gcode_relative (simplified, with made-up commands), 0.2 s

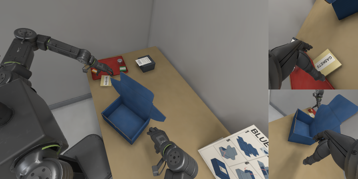R 403 -320 981, 2 7 -100, 35 94 7, 74, tips 13 -4 104, 18 83 106, 4 83 105, -11 83 102, -23 82 89. L 493 240 904, 7 8 -99, -75 66 0, 81, tips 13 16 100, 17 -92 103, 3 -95 103, -11 -95 99, -23 -91 84. Base. Camera 242 -348 1571, 40 42 -81, 75 -66 2

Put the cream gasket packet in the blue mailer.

T1 G91 G1 X0.0 Y0.0 Z0.0 A0.0 B0.0 C0.0 S73.8
T2 G91 G1 X0.9 Y0.2 Z-12.1
